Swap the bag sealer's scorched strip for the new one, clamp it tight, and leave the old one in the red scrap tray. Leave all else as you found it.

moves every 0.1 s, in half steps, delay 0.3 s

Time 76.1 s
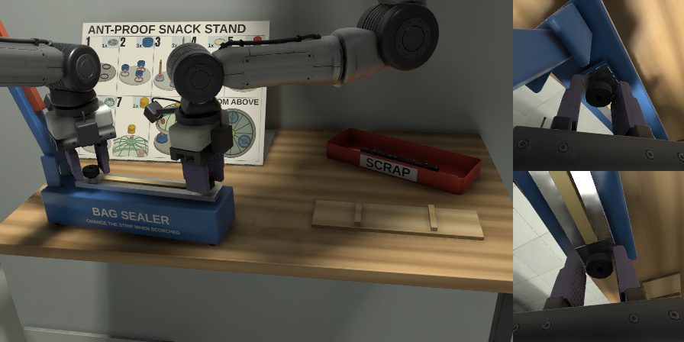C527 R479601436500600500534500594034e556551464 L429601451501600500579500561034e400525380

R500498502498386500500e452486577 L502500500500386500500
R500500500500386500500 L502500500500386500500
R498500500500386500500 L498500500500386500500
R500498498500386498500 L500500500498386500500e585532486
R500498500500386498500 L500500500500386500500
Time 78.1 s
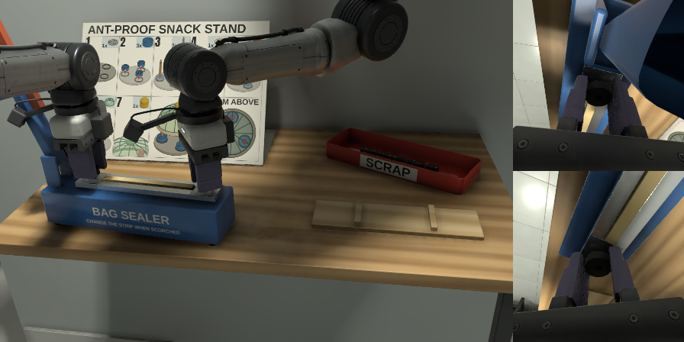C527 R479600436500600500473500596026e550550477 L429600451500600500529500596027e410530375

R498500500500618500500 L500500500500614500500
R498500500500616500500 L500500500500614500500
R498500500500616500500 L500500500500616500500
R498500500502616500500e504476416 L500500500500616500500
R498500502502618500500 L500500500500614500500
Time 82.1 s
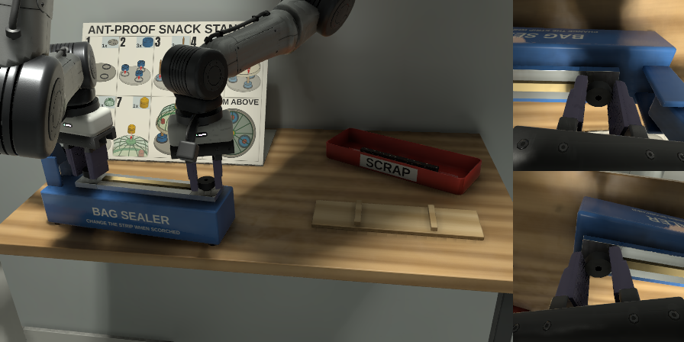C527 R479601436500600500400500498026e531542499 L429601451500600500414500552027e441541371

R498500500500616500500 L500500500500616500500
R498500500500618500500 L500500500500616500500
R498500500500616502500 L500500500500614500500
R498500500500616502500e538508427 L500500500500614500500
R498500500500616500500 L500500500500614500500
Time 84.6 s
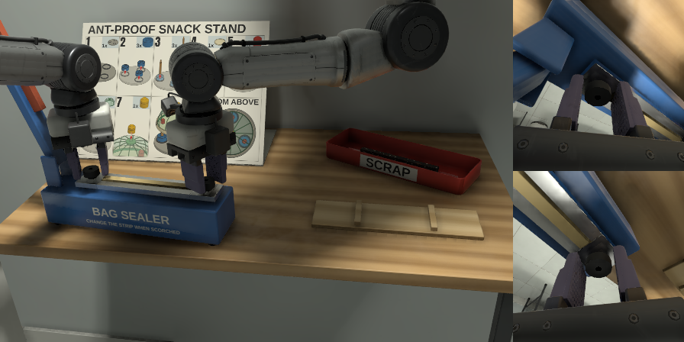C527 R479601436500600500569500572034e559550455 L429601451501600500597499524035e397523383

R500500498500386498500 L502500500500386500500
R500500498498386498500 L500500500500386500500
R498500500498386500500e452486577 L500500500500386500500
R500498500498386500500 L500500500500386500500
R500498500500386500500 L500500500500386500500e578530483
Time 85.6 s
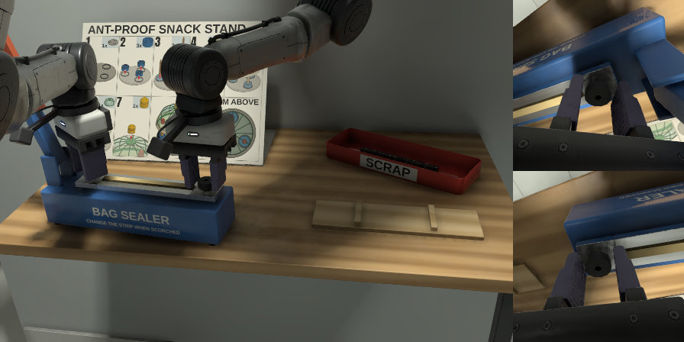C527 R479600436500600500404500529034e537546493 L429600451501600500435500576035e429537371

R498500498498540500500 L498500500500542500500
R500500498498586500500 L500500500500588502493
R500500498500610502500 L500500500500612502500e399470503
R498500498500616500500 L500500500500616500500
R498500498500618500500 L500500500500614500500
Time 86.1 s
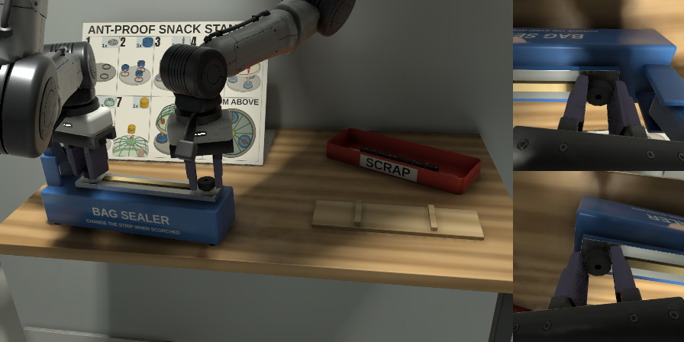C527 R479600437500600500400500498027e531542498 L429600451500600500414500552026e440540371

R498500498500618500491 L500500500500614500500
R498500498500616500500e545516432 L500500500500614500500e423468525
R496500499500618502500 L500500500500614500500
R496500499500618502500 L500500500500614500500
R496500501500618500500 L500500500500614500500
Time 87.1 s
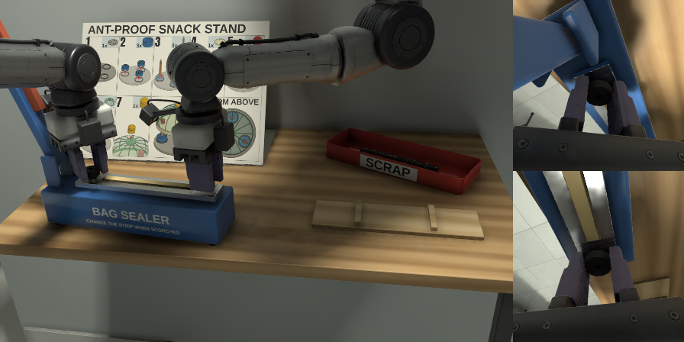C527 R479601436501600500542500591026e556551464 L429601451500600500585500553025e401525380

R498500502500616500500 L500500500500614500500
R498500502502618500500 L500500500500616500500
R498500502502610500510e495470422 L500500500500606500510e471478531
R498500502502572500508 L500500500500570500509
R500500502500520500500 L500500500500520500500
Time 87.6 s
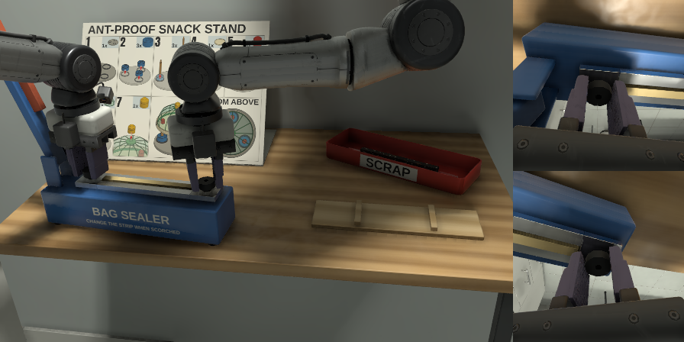C527 R479601436500600500598500521026e560547443 L429601451500600500594500465025e392519387

R498500502500458500500 L500500502500460500500
R500500502500414500500 L500500502500412500500
R500500500500390500500e502530583 L500500502500388500500
R502502500500386500500 L500500500500386500500
R500502502500386500500 L498500500500386502500
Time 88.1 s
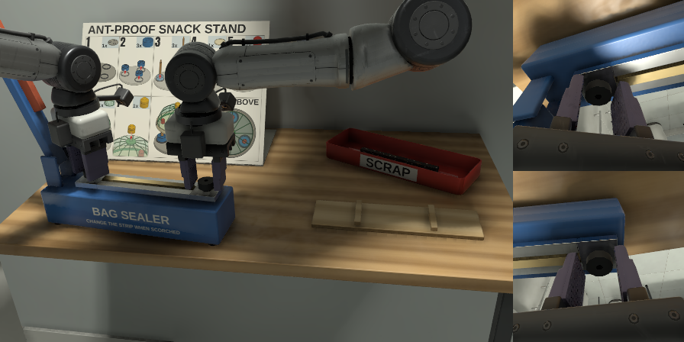C527 R479600436500600500600500490034e560543434 L429601451500600500579500438034e388517391

R500500500498386500500e486516587 L500500500500386502500
R500500500498386498500 L500500500500386500500
R500500502500386500500 L500500500502386500500
R500500500500386500500 L500500500500386500500
R502500498500386500500e465500585 L502502498500386500500e546526474
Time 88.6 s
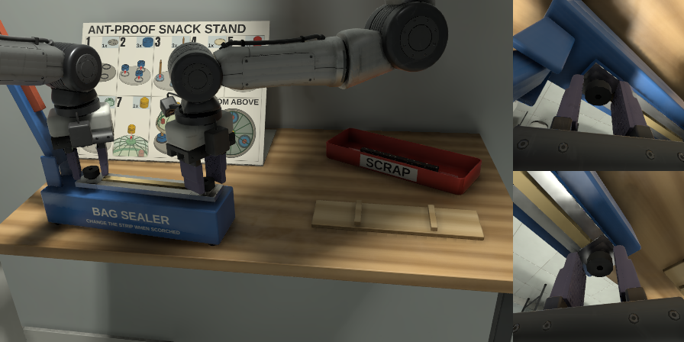C527 R479601436500600500561500579034e558550455 L429601451500600500594500534034e397523383

R500500500500386498500 L500500502500386500500
R498500502498386500500 L498500500500384500500
R500500500498386500500 L500500500500384500500
R502500500500386500500 L502502500500386500500
R498500498500386500500 L500500500500386502500e580530483
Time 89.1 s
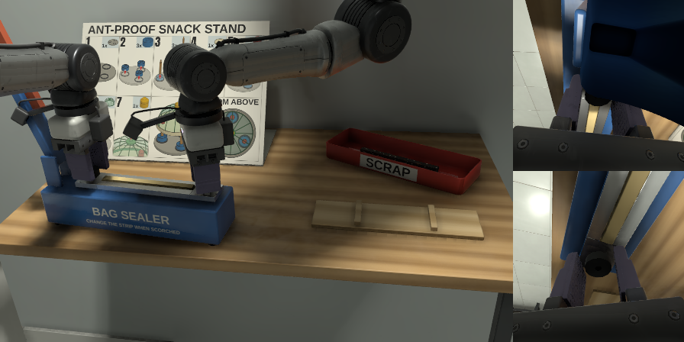C527 R479601436500600501475499597034e550550477 L429601451500600500531500595034e409529376

R498498498500386498500 L500500500498386502500
R498498500500386498500 L500500500500386500500
R500500502500394500487 L502500500500394500487e591528499
R500500500498430500500 L500500500500432500500
L498500502500474502500
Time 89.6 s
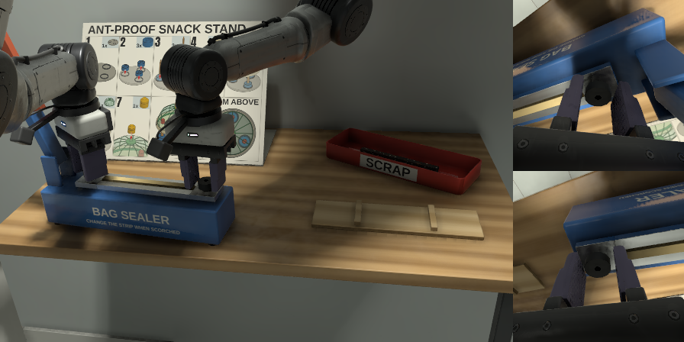C527 R479601436500600501402500519034e537545493 L429601451500600500427500568034e429537371

hold
R500500498500500500500 L502500498500500500500
R500500498500500500493
hold
hold
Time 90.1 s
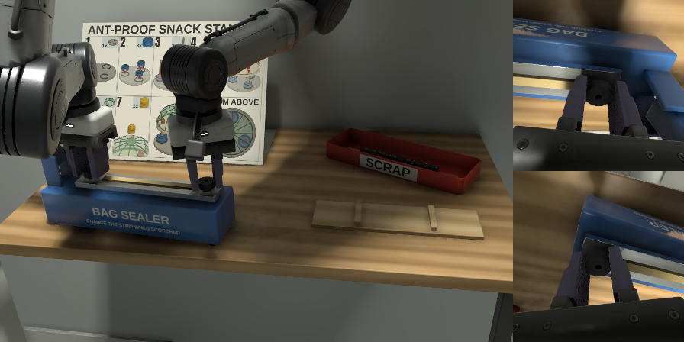C527 R479601437500600500402500479025e529541500 L429601451500600500406500534027e442541371

L500500498500500500490
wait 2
R498500498500546500500 L500500500500546500500
R498500498500590500500 L500500500500592500500
R498500498500614500500e555528450 L500500500500614500500e397468505
R498500498500616500500 L500500500500614500500
R498500498500616500500 L500500500500614500500
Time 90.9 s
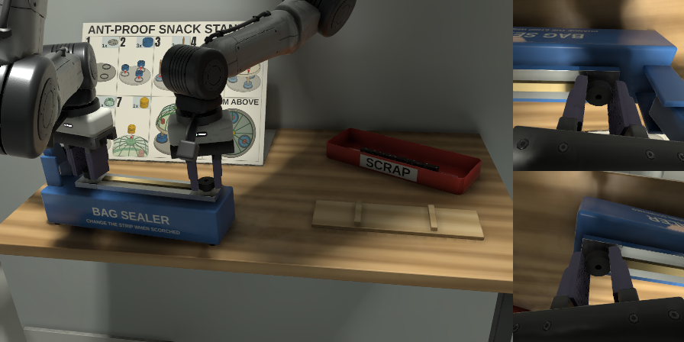C527 R479601437500600500400500498025e531542498 L429601451500600500415500552027e439540371

R498500498500616500500 L500500500500614500500
R498500498500616500500 L500500500500614500500e423468525
R498500498500618500500 L500500500500614500500
R496500501500616500500 L500500500500614500500
R496500501500616500500e534502423 L500500500500614500500
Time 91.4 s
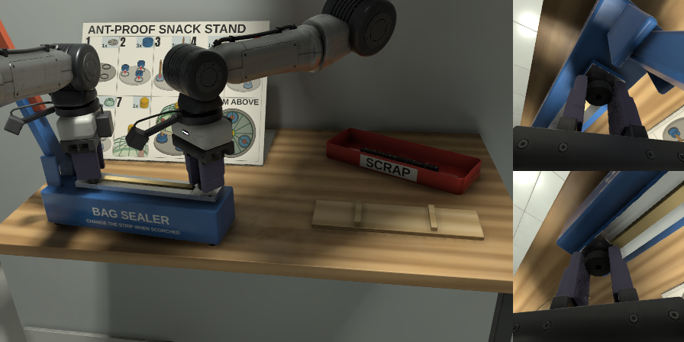C527 R479601436500600500445500584025e545549484 L429601451500600500499500600027e416532373

R496500501500616500500 L500500500500614500500
R496500501500616502500 L500500500500614500500
R496500501500618500500 L500500500500616500500
R496500501500618500500e516486416 L500500500500614500500
R498500502502618500500 L500500500500614500500
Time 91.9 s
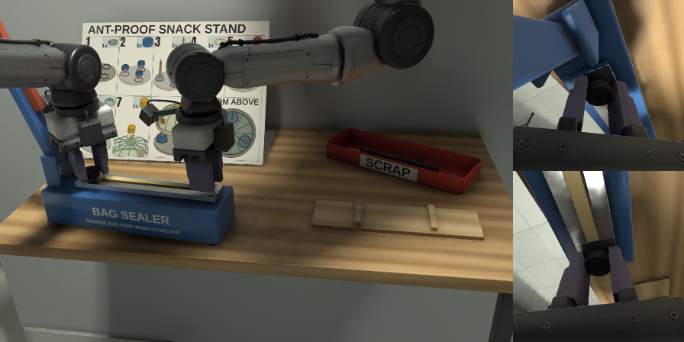C527 R479601436501600500542500591025e556550465 L429601451500600500585500553027e401525380

R498500502502616500500 L500500500500616500500
R498500502502616500500e500474415 L500500500500616500500
R498502502502608500510 L500500500500606500510
R498502502502570500509 L500500500500568500507
R500502502500520500500 L500500500500520500500
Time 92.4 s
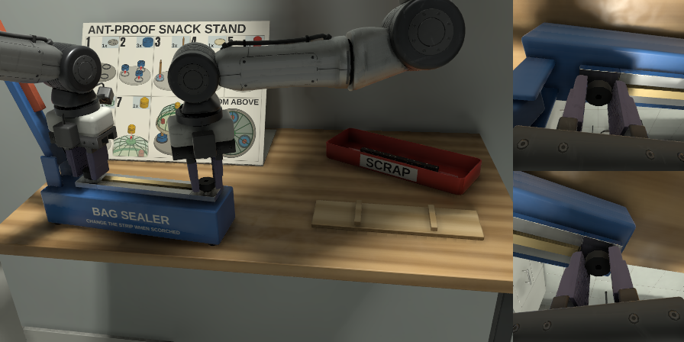C527 R479601436500600500599500511025e560546442 L429601451500600500589500455027e391519388

R500500502500458500500 L500500500500460500500
R500500500500412500500e503526568 L500500502500412500500e517512481
R500500502500390500500 L500500502500388500500
R500502502500386500500 L500500502500384500500
R500500498500384500500e490522587 L500500498500386500500
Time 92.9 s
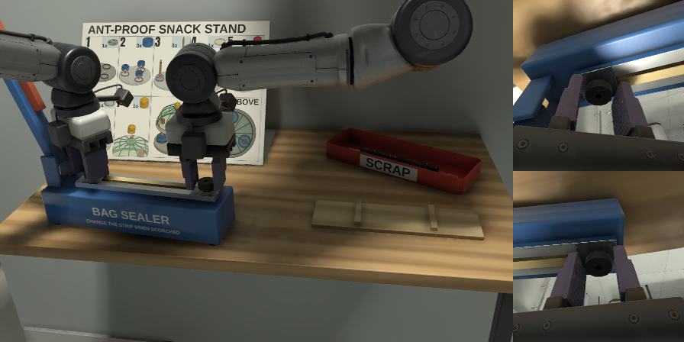C527 R479601436500600500599500490034e560543434 L429601451500600500578500438034e389517390

R500500498500386500500 L500500498500386500500
R500500502500386500500 L500500502500386500500
R500500502498386498500e476508587 L500500500500386500500
R500500500498386498500 L500500500500384500500
R500500502500386500500 L498500500500384502500e546526472
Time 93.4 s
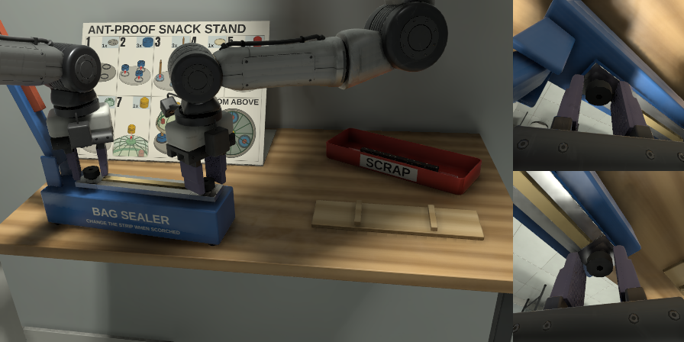C527 R479601436500600501569500572034e558550456 L429601451500600500597500524034e396522383

R500500500500386500500 L500500500500386502500
R500500500500386500500 L502500500500388500500
R498500500498386500500 L500500500500386500500
R500500500498386500500e449480571 L500500500500386500500
R500500500500386500500 L500500500500386500500
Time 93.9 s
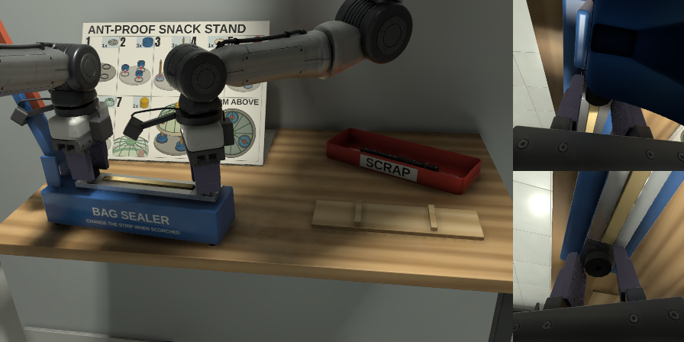C527 R479601436500600501465500594034e550550476 L429601451500600500520500598034e408529376

R500500500500386500500 L500500500500386500500e583530488
R500500498500386498500 L500500500500386502500
R500500500500394498484 L500500502500394502484
R500498500500432500500 L502500500500432500500
R500500500498480500500 L502500500500480500500
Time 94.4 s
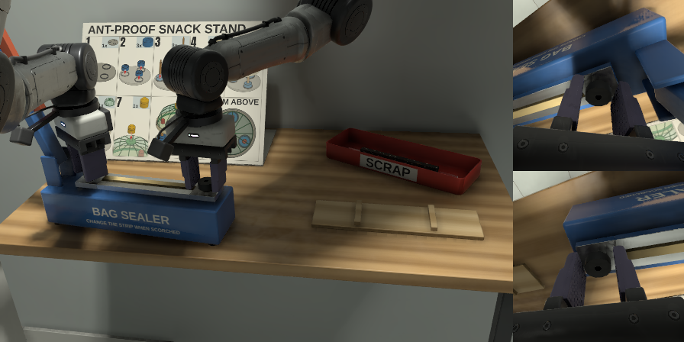C527 R479601436500600500402500519034e537545493 L429601451501600500427500568034e428537371

R500500498498538500500 L498500500500540502500e457488499
R500500498500584500500 L498500500500584500500
R498500498500608500500 L500500498500606500500
R498500498500614500500 L500500500500612500500e405468512
R498500498500614500500 L500500500500612500500
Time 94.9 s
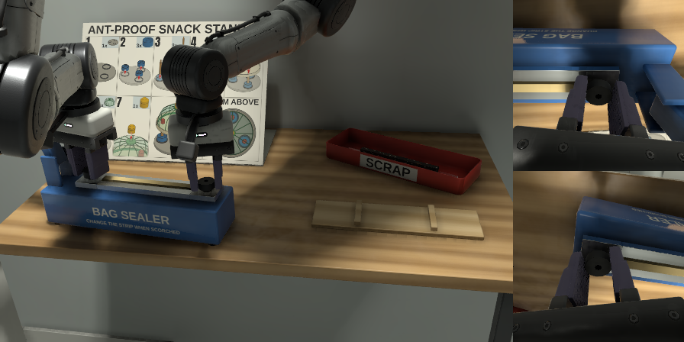C527 R479601437500600500401500489027e531542498 L429601451500600500410499544027e438540371

R498500498500614500500 L500500500500612500500
R498500498500614500500e544516434 L500500500500612500490
R498500498500614500500 L500500500500612500500
R496500499500614502500 L500500500500610500500
R496500501500614502500 L500500500498610500500
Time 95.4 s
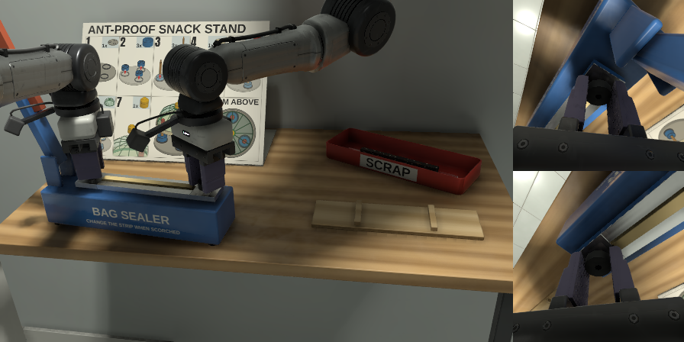C527 R479601436501600500442500581026e545549484 L429601451500600501495499600025e416532373

R496500501500608502500 L500500500498604500500
R496500501500596500500e522498436 L500500500500594500500
R498500500500570500500 L500500500500570500500
R500500500500500500500 L500500500500500500500
hold
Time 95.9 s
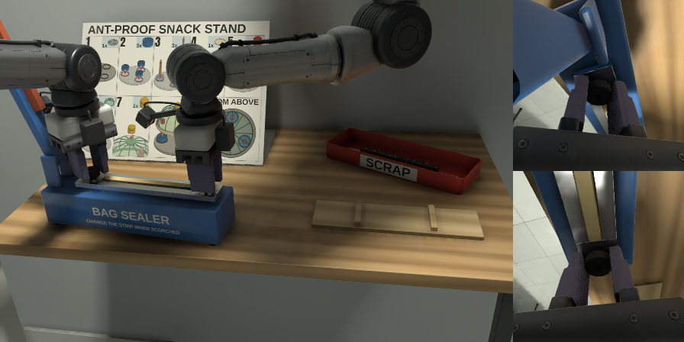C527 R479601436500600500532500595027e555551466 L429601451500600500577500564025e402526380

hold
hold
hold
R502500500500506500500 L500500500500502500500
R502500500500544500500 L500500500500540500500
R502500500500584500500 L500500500500582500500
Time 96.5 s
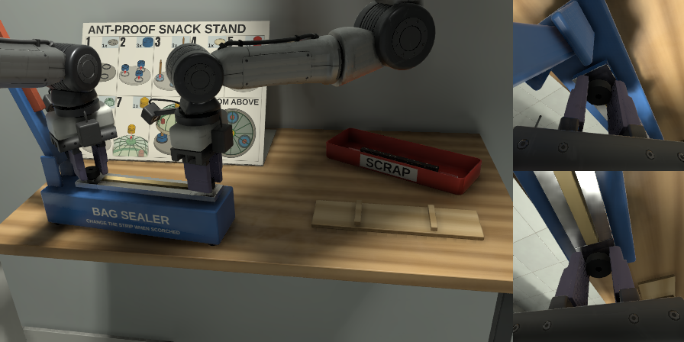C527 R479601436500600500539500592026e556551463 L429601451500600500583500556025e400525381

R500500500500600500500 L500500500500602500500
R500500500500592500490 L500500500500596500490
R500500500500578500500e507488444 L500500500500580500500
R500500500500564500500 L500500500500562500500
R500500500500540500500 L500500500500536500500
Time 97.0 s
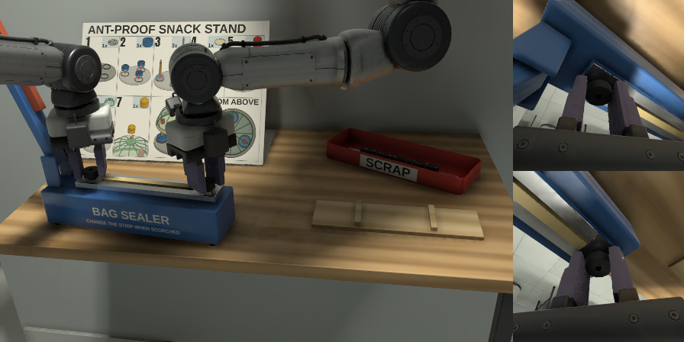C527 R479601436500600500580500560025e559549453 L429601451500600500600500509028e396522384

L500500500500514500500
hold
hold
hold
hold
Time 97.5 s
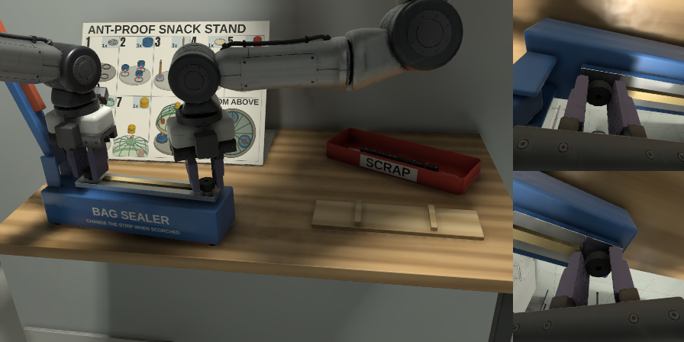C527 R479601436500600500596500529026e560547444 L429601451500600500596500473025e392520387

R500500500500504500510
R500500500500498500508
R500500500500474500500
R498500500500446500500
R498500502500432500500e493512556
R500500500500432500484
R502500500500456500500
R500500498500490500500
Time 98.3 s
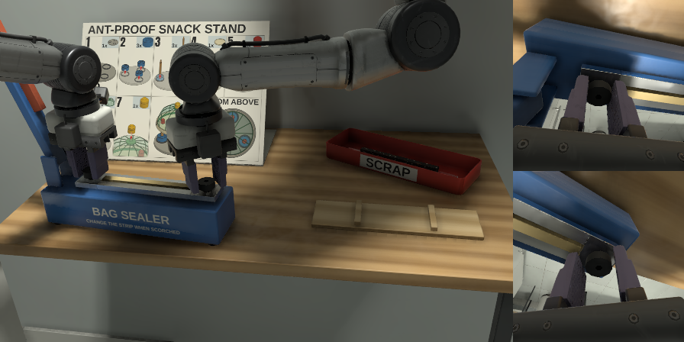C527 R479601436500600500589500546034e560548448 L429601451500600500596500473025e392520387

R500500500500540500500
R500500500500582500500
R500500498500598500500e509482430
R500500498500592500490
R498500500500580500490
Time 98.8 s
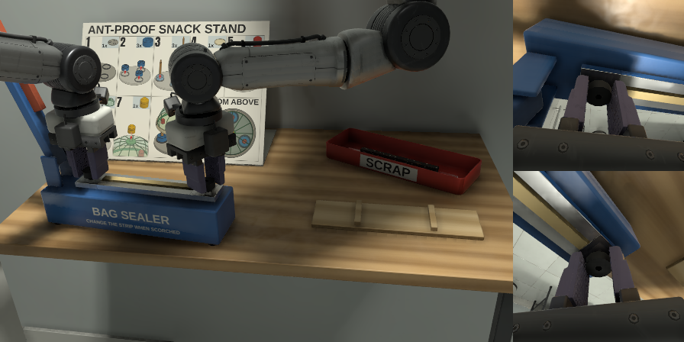C527 R479601436500600500573500568026e559549453 L429601451500600500596500473025e392519387

R500500498500564500500
R500500500500538500500
hold
R500500500500504500500
hold
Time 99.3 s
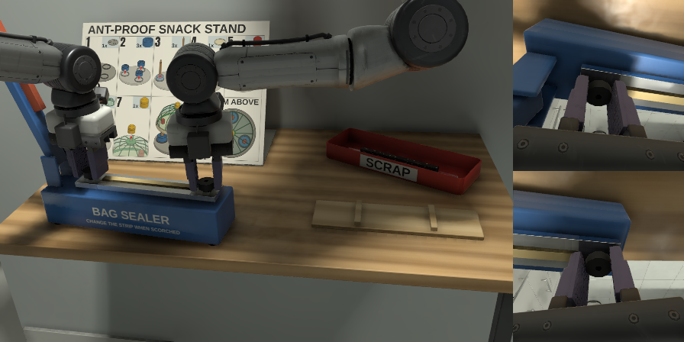C527 R479601436501600500600499497027e560545437 L429601451500600500596500473025e392519387

hold
hold
R500500500500500500514 L500500500500500500515
hold
hold
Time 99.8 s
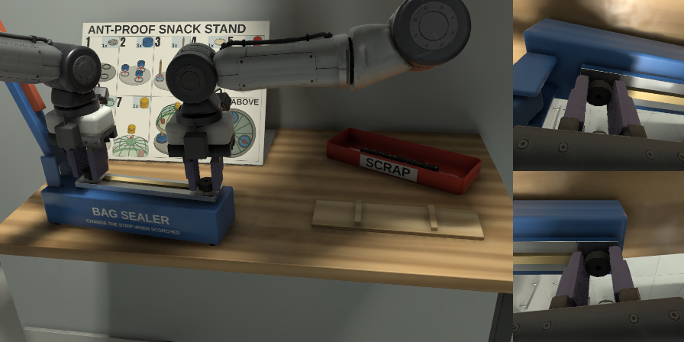C527 R479601436501600500600499490026e560544436 L429601451500600500596500473025e392519387

hold
hold
hold
hold
hold
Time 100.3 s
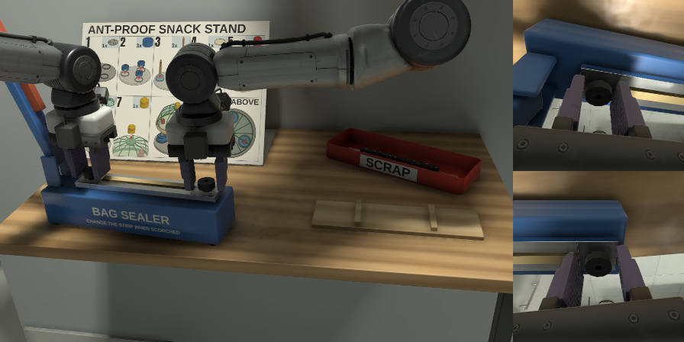C527 R479601436500600500600500490040e560544436 L429601451500600500596500473037e392519387

R500492500 L500488500
R500476500 L500468500
R502454498 L503446506500498500500
R505438495e509496490 L511430514500492500500
R518434485500496500500e520496488 L521430531500482500500
R536442472500492500500 L534444547500470500500
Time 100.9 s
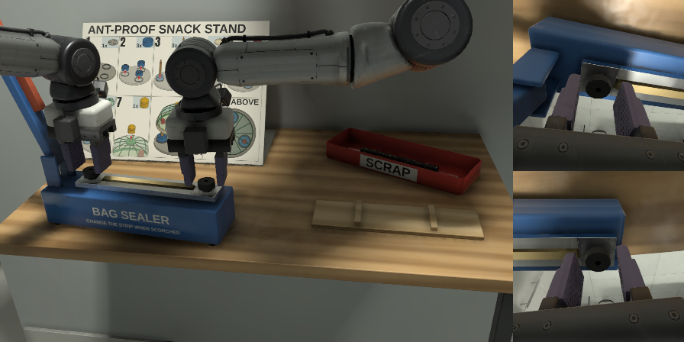C527 R479598436500600500600500490040e560544435 L429597451500600500596500473040e391518386

R553454455500488500500 L546460557500462500500e524540549
R564464447500488500500 L549470563500460500500
R564472447500488500500 L542476560500462500500
R557476452500488500500 L537480551500468500500
R544482462500490498500e541488493 L529484538500476500500
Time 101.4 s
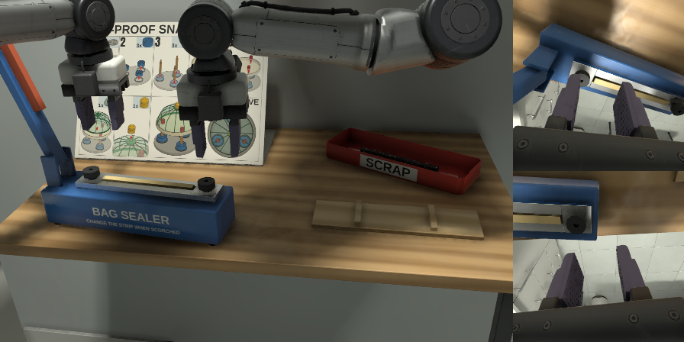C527 R487583429500600500600500496040e567542431 L436582461500600500600500495040e392521392

R532486472500494498500e528492497 L519490527500482500500
R518492485500496500500 L511494516500490500500
hold
hold
hold
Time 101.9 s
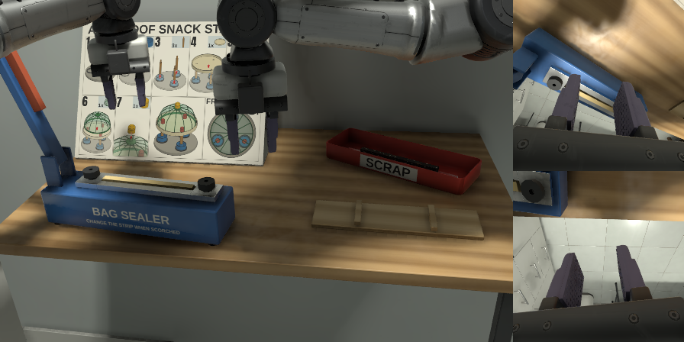C527 R500578420500600500600500504040e580538428 L444578472500600500598500519040e400530402

hold
hold
hold
hold
hold
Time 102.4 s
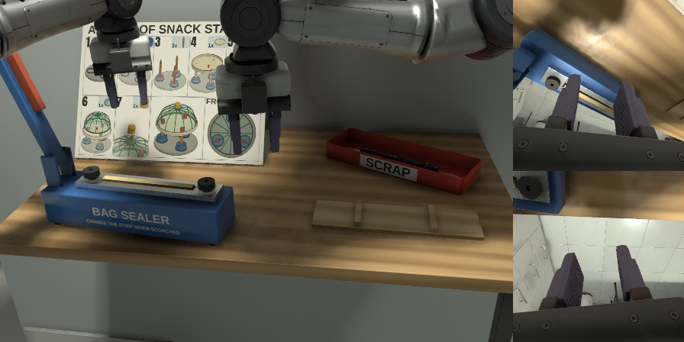C527 R500578419500600500600500505040e581538428 L444578473500600500598500519040e401531403

hold
hold
hold
hold
hold
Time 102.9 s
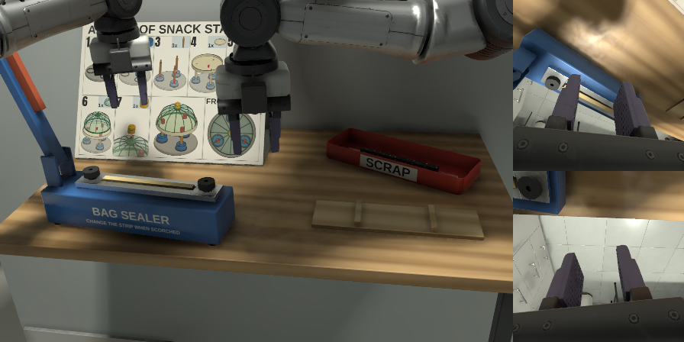C527 R500578419500600500600500505040e581538428 L444578473500600500598500519040e401531403

done
